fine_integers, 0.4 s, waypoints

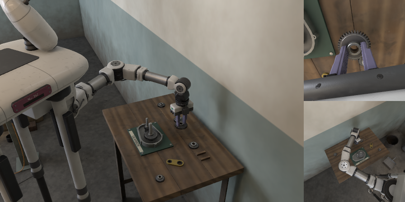R 657 -370 94, 0 0 -100, 85 -52 0, 27. Base. Camera -413 -872 976, 71 45 -53, 52 -85 -3
65706,-36964,9436,-27399,-15342,-36,2709,0,0,0

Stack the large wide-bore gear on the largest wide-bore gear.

58053,-28775,15401,-27781,-14531,-49,0,9,-6,0
